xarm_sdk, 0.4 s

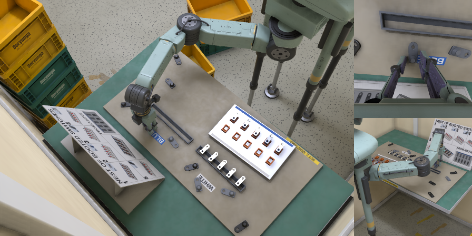R 778 -210 35, 0 0 -100, -4 100 0, 32. Base. Camera 1084 375 1376, -27 -35 -90, -68 73 -8
arm.set_servo_cartesian([778.2, -210.4, 34.9, 180.0, 0.0, -177.7])
arm.set_gripper_position(226)
base.move(0.0, 0.0, 0.0)

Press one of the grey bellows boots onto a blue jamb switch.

arm.set_servo_cartesian([778.2, -210.1, 28.0, 180.0, 0.0, -177.7])
base.move(-0.1, -0.1, 0.0)
